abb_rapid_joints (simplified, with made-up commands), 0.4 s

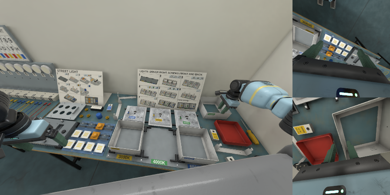R joints 83 59 -86 47 91 -76 -88, 491 -608 108, 0 1 -100, 97 -24 0, 35. L joints 107 78 -91 134 94 -92 56, 311 332 267, 1 0 -100, 1 100 0, 110. Torso joints 506. Base. Head -8 42. Camera 111 -11 638, 74 -10 -67, -14 -99 0
T_ROB_R: MoveAbsJ [82.7,58.5,-85.9,47.4,91.0,-75.8,-87.8], v10, fine, tool0;
T_ROB_R: g_MoveTo 34.9;
T_ROB_L: MoveAbsJ [106.6,77.7,-91.4,133.7,94.1,-92.2,55.7], v10, fine, tool0;
T_ROB_L: g_MoveTo 110.0;
Set_torso [506.4];
Set_base [0.0,0.0,0.0];
Set_head [-8.0,41.9];

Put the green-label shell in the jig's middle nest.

T_ROB_R: MoveAbsJ [77.8,54.5,-84.6,40.0,92.1,-71.7,-93.7], v150, fine, tool0;
T_ROB_R: g_MoveTo 20.4;
Set_base [-0.1,0.3,0.0];
Set_head [-8.1,41.8];
